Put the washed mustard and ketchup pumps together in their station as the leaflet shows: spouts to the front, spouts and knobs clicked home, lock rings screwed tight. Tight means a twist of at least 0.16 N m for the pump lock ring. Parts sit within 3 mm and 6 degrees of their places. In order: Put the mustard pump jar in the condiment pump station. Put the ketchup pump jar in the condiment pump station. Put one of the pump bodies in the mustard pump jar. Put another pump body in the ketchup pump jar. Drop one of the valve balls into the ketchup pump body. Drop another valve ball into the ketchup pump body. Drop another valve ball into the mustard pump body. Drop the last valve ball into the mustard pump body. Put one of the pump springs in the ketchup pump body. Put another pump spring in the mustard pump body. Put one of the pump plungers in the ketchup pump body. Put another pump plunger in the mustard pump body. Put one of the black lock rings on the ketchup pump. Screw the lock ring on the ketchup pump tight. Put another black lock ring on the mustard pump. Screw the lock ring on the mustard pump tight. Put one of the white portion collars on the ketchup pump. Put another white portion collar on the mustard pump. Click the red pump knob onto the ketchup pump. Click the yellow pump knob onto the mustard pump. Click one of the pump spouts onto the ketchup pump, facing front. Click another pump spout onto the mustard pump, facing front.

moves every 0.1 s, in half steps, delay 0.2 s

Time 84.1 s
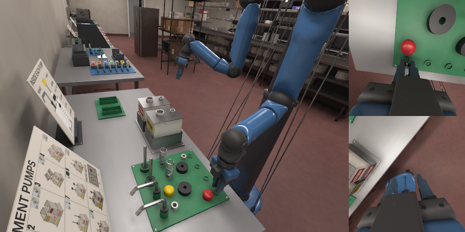C531 R515595527484599504521499598054e595569506 L554637355500600500460500592015e615568406

L458436571501522498500
L453448579503522499500
L451456583503522499500
L450460584502522501500
L448462588502522501500
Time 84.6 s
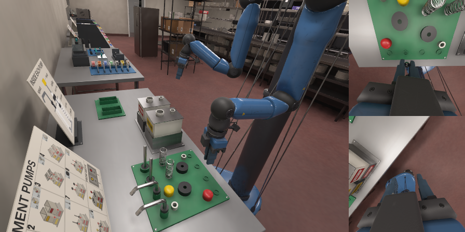C531 R515595527484599504521499598054e595569506 L543621374500600499480501598015e617568404

L450466589503522499500
L450466589501522498500
L448466588500522500500
L447466589502522501500
L447468589503522499500
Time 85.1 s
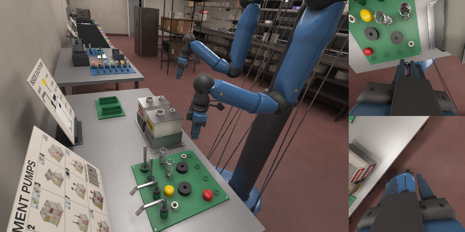C531 R515595527484599504521499598054e595569506 L529611398500600499501501600015e607569400

L448468588503522499500
L447470589502522501500
L447474589500522500500
L450480584500520500500
L455490576502518501500
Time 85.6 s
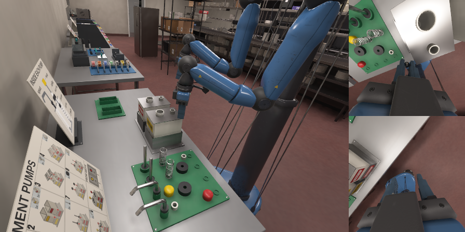C531 R515595527484599504521499598054e595569506 L515603423500600499522501598015e589566405

L470510552502514501500
L486524527502508501500
L495518508502504501500
hold
hold
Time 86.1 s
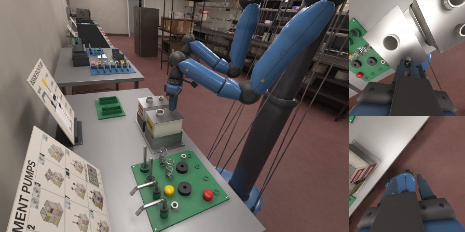C531 R515595527484599504521499598054e595569506 L507605435500600500532500595015e581564410

L500500500
hold
hold
hold
hold
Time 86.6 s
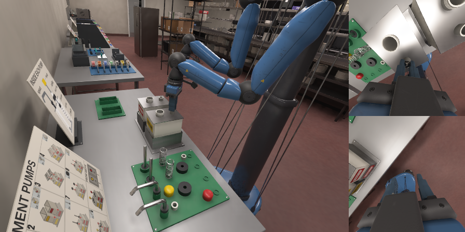C531 R515595527484599504521499598054e595569506 L507605435500600500532500595015e581564410

L503500499500500500512
hold
L500500500
hold
hold
hold
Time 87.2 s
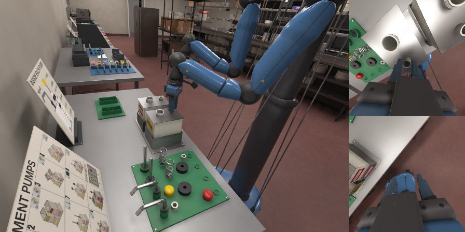C531 R515595527484599504521499598054e595569506 L507605435500600500532500595027e581564410

hold
hold
hold
hold
hold
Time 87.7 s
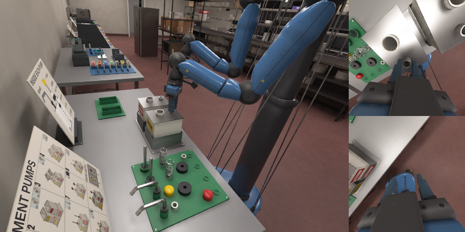C531 R515595527484599504521499598054e595569506 L507605435500600500532500595027e581564410

L499480497500498500522
L499466490501494503500
L496472465501488506500
L492490436501482506500
L489508415502476508500
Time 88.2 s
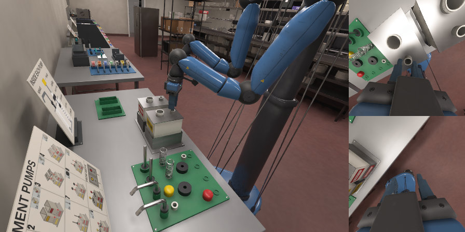C531 R515595527484599504521499598054e595569506 L507600431498600500528500596027e582564408

L488524405502474508500
L488532405501474510500
L487536407501474510500
L487540407498472511500
L488544410498472511500
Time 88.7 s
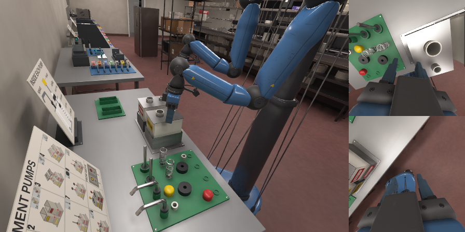C531 R515595527484599504521499598054e595569506 L504606406490599501504499600049e587566402

L489550415498474511500
L490552425498476511500
L495550452497482508500
L498542480498490503500
L500524496
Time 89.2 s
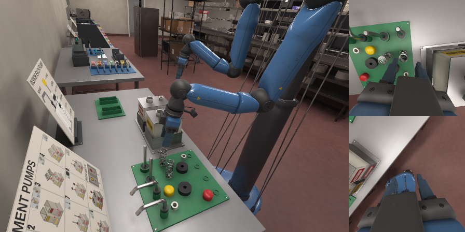C531 R515595527484599504521499598054e595569506 L501620386481598497481500598049e591567398

L500508500
hold
hold
hold
hold
hold
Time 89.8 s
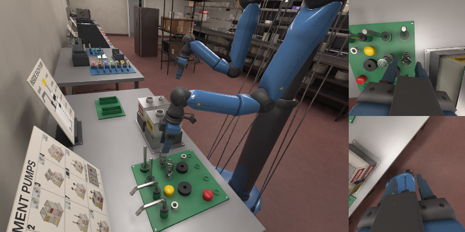C531 R515595527484599504521499598054e595569506 L501623385481598496480500598049e591567398

L500514500
L498528499
L500534500
L500530500
L500518500
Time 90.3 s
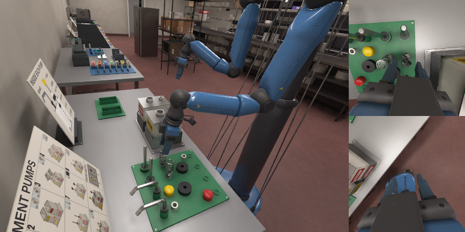C531 R515595527484599504521499598054e595569506 L500627385481598496480500598049e591567398

hold
hold
hold
hold
L500500500500500500475
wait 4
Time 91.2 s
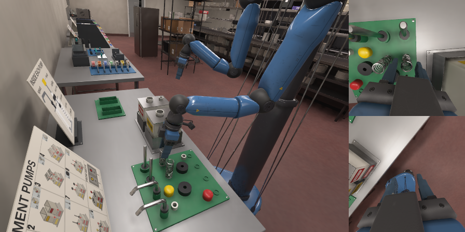C531 R515595527484599504521499598054e595569506 L500631385481598496480500598049e591567398

hold
hold
L500498500500500500494
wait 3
L502478501
L502456501
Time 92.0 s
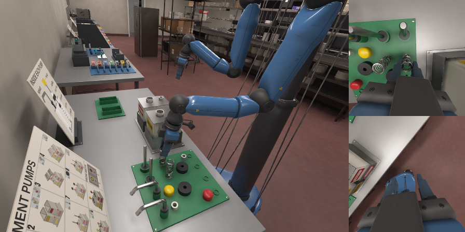C531 R515595527484599504521499598054e595569506 L500630385481598496480500598029e591567398

L500438504500504500500
L496424514500508500500
L490416531500514500500
L485414547500518500500
L481414557500518500500
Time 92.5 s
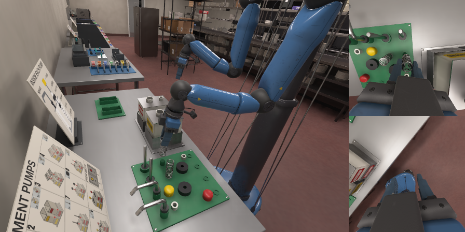C531 R515595527484599504521499598054e595569506 L500613389480598497486500599029e590567398

L478418562501518498500
L477424568501520498500
L475430574500520500500
L473440582500520500500
L472448586501520498500
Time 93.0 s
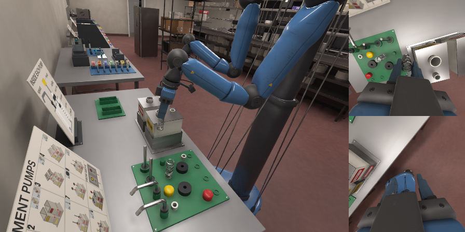C531 R515595527484599504521499598054e595569506 L494591406480598500504501600029e579564402

L471458593501518498500
L469468596502518501500
L468478598502520501500
L469486599500520500500
L468492600500518500500
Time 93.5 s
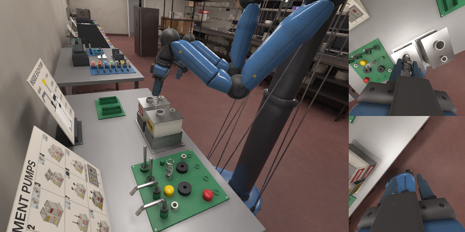C531 R515595527484599504521499598054e595569506 L485581432481598504522500597029e566558411

L469496599502518501500
L471504593502518501500
L473514582502516501500
L482526555502512501500
L491532525502508501500
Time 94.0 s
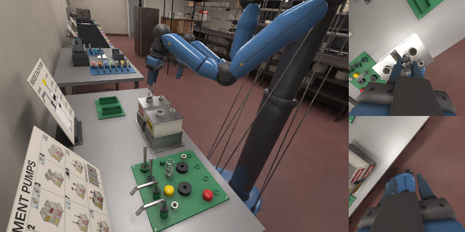C531 R515595527484599504521499598054e595569506 L477581458482598507538500592029e557549423

L497522508
L500506500
hold
hold
hold
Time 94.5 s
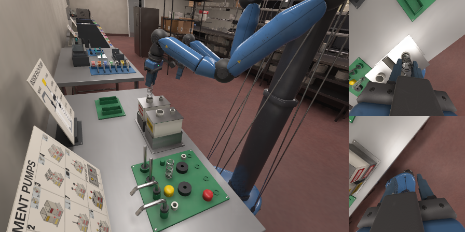C531 R515595527484599504521499598054e595569506 L476586461482598508542500591029e557549424

hold
hold
hold
L502504497
L504510498
L503514499
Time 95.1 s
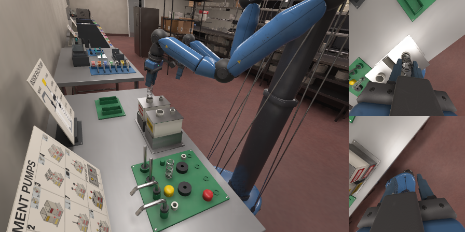C531 R515595527484599504521499598054e595569506 L476586461482598508542500591029e557549424

L502518501
L500526500
L500536500
L500548500
L501552498
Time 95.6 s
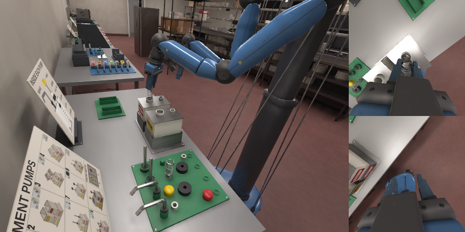C531 R515595527484599504521499598054e595569506 L476592461482598508542500591029e558550423

L501542498
L500528500
L502514501499500502500
hold
hold
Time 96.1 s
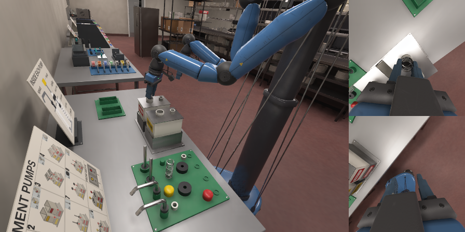C531 R515595527484599504521499598054e595569506 L476603461482598508541500591029e559551423

hold
hold
hold
L500500500500500500510
hold
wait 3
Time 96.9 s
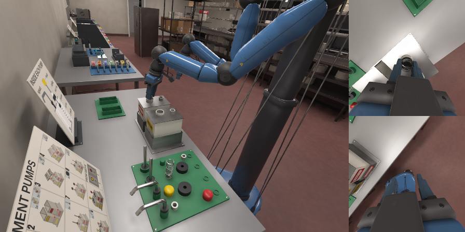C531 R515595527484599504521499598054e595569506 L476603461482598508541500591029e560551423

hold
hold
hold
L499478497500498500510
L503456492500496500500
L511448471500492500500
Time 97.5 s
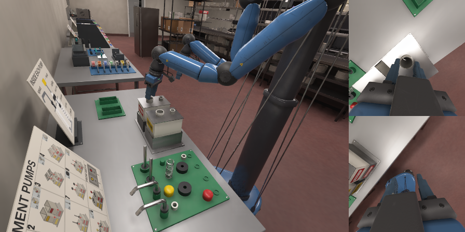C531 R515595527484599504521499598054e595569506 L476603461482598508541500591045e560551423

L520454444500486500500
L528472421500484500500
L533496405501482498500
L536512400501482498500
L535522402500482500500
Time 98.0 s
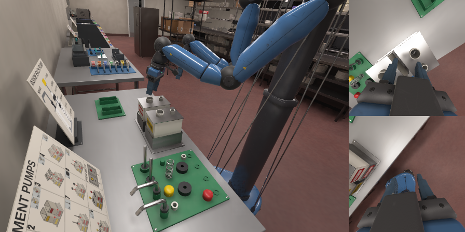C531 R515595527484599504521500598054e595569506 L481592447480598506531500595049e566557415

L534528403498482499500
L533530405498482499500
L533530405498482499500
L534530403500482500500
L534530403500482500500
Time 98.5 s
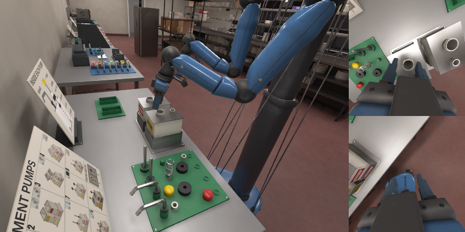C531 R515595527484599504521499598054e595569506 L490598420480598503514500599049e579564405

L535532406498482499500
L535532406498482499500
L532532407499482502500
L532534407499482502500
L534536408498482499500
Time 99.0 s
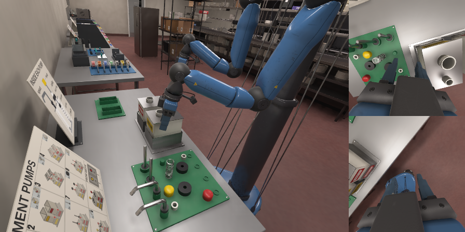C531 R515595527484599504521499598054e595569506 L500607394480598500497499600049e590567399

L531542413498484499500
L527548423498484499500
L517548449498488499500
L509540478500494500500
L504524493
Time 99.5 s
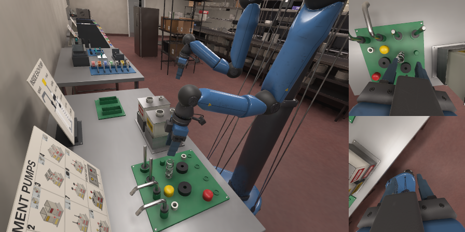C531 R515595527484599504521499598054e595569506 L508619371481598497482500598049e595568396

L500508500497498501500
hold
L500498500500500500500
hold
hold
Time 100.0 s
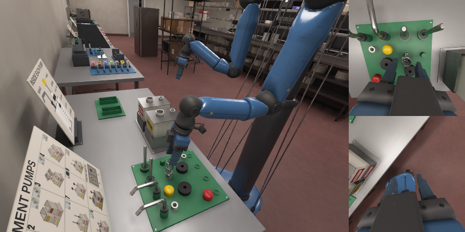C531 R515595527484599504521499598054e595569506 L508623370481598496479500598049e596568396

hold
L500514500
L500528500
L500534500
L498530499
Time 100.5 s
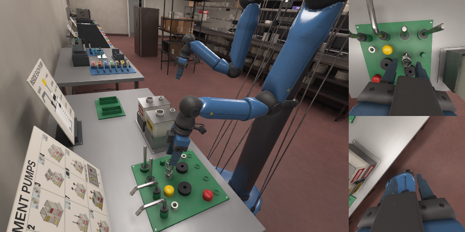C531 R515595527484599504521499598054e595569506 L508625369481598496480500598049e596568396

L500518500
hold
hold
hold
hold
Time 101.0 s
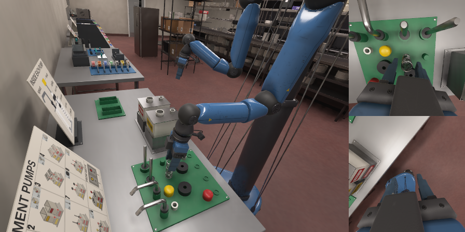C531 R515595527484599504521499598054e595569506 L508631369481598496480500598049e596568396

L500498500500500500475
hold
hold
hold
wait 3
L501500498
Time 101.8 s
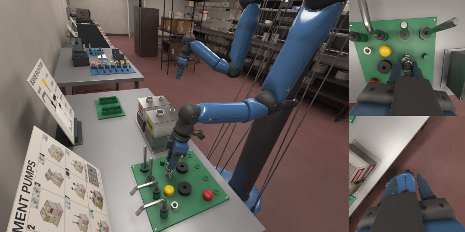C531 R515595527484599504521499598054e595569506 L508630369481598496480500598029e596568396

L501500498500500500494
L500500500
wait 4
L500480500
L499458502
L497440508500504500500
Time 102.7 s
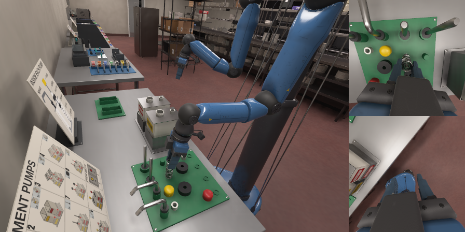C531 R515595527484599504521499598054e595569506 L508630369481598496480500598029e596568396

L495432520500508500500
L490430543500512500500
L484430563500516500500
L480434574500518500500
L476438580500516500500
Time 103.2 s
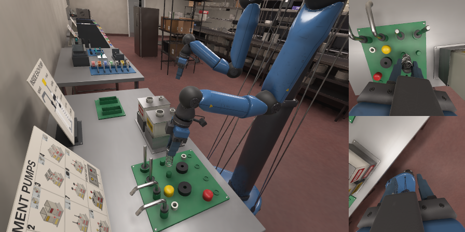C531 R515595527484599504521499598054e595569506 L507613376480598497487500599029e595568397

L476442584501516498500
L476444584503518499500
L476446584502518501500
L477448587500518500500
L477450587501518498500
